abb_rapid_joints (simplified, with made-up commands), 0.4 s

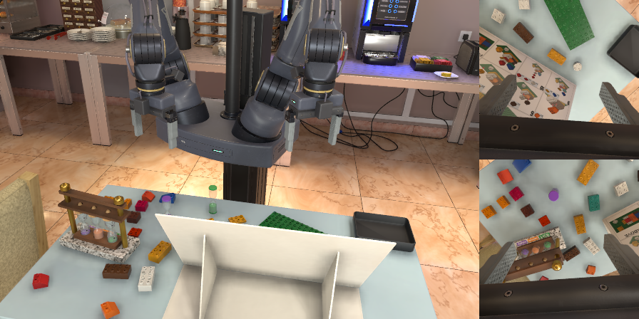R joints -41 41 -8 83 -12 68 47, 450 34 305, 0 0 -100, 12 99 0, 110. L joints 17 1 -7 103 -20 70 29, 343 410 341, 0 0 -100, -73 68 0, 104. Torso joints 525. Base. Camera 1158 632 742, -78 -39 -48, -46 89 3
T_ROB_R: MoveAbsJ [-40.6,40.9,-7.6,83.3,-12.4,68.2,46.9], v10, fine, tool0;
T_ROB_R: g_MoveTo 110.0;
T_ROB_L: MoveAbsJ [16.9,0.6,-6.8,102.6,-19.7,69.7,29.4], v10, fine, tool0;
T_ROB_L: g_MoveTo 104.4;
Set_torso [525.2];
Set_base [0.0,0.0,0.0];

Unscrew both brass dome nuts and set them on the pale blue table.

T_ROB_R: MoveAbsJ [-39.3,41.8,-15.0,83.6,-8.5,65.0,65.7], v150, fine, tool0;
T_ROB_R: g_MoveTo 55.8;
T_ROB_L: MoveAbsJ [10.0,7.6,0.6,105.2,-22.2,65.7,7.1], v300, fine, tool0;
T_ROB_L: g_MoveTo 42.1;
Set_base [0.0,-0.1,0.0];
